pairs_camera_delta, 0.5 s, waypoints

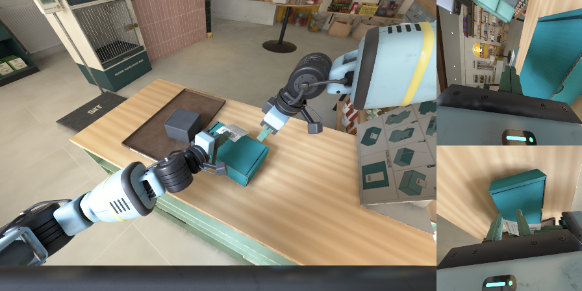R 143 -37 505, -20 49 84, -62 61 -50, 28. L 26 -31 523, 62 -47 63, -13 74 67, 0. Base. Head 0 50. Camera 539, 0 -64 -77

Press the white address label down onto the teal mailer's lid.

R: position x=-1 y=+0 z=+0 | L: position x=-1 y=+0 z=+0 rotation rx=+0.0 ry=+0.0 rz=-0.1 grip=+1 | base forward=-5 left=-11 turn_left=+1.5 | head pan=+0.1 tilt=+0.0
